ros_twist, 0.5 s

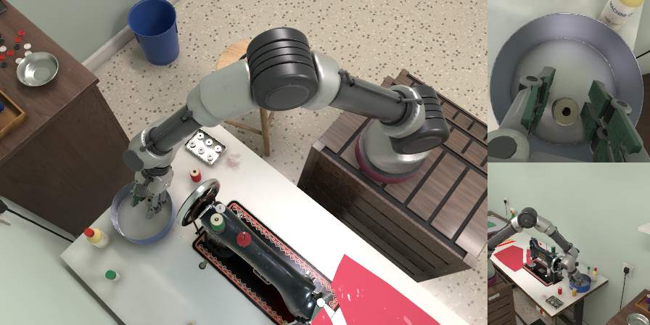R 790 -486 56, 50 3 -86, 5 -100 0, 44. Camera 854 -85 1138, -28 -24 -93, -66 75 0

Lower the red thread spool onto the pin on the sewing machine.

twist: {linear: {x: -0.002, y: 0.002, z: 0.085}, angular: {x: 0.00, y: 0.00, z: 0.00}}
gripper: {position: 0.048}
